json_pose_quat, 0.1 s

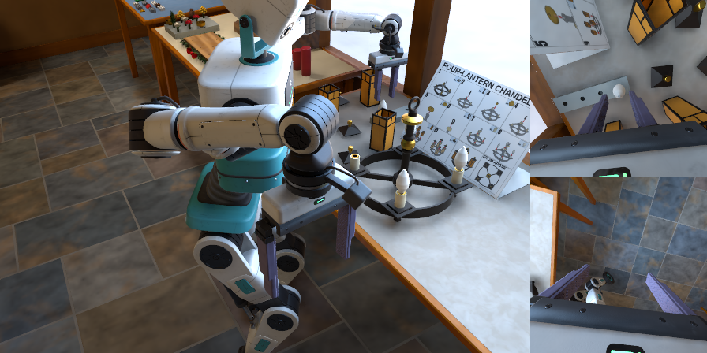R 234 -619 1145, 0 0 -100, -77 -64 0, 128. L 444 482 900, 0 0 -100, -90 -44 0, 48. Base. Camera 264 -1138 1701, -14 80 -59, 99 13 -5
{"right": {"position": [0.234, -0.619, 1.145], "rotation": [0.001, -0.906, 0.423, 0.000], "gripper": 0.128}, "left": {"position": [0.444, 0.482, 0.900], "rotation": [0.001, -0.848, 0.531, -0.001], "gripper": 0.048}, "base": [0.000, 0.000, 0.000]}

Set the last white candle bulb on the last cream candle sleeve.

{"left": {"position": [0.443, 0.482, 0.870], "rotation": [0.001, -0.850, 0.527, -0.001]}, "base": [0.000, 0.000, -0.001]}
